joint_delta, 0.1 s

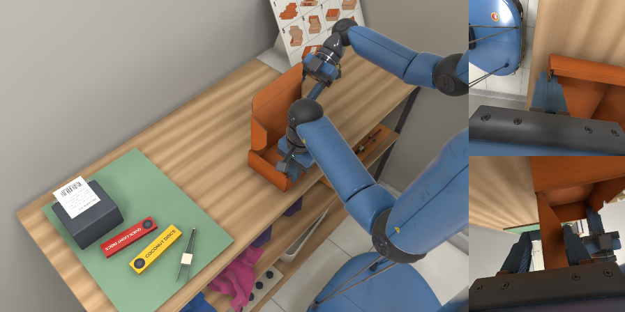R joints 6 18 71 55 -93 -94, 544 -84 126, 2 82 -57, -100 2 0, 50. L joints -21 0 97 0 -97 -70, 414 87 51, 1 1 -100, 100 -2 1, 2. Torso joints 790. Base. Camera 94 630 890, 44 -45 -78, -72 -69 -1

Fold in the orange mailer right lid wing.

R526502525501464507499 L502499493505508495498 B500500500
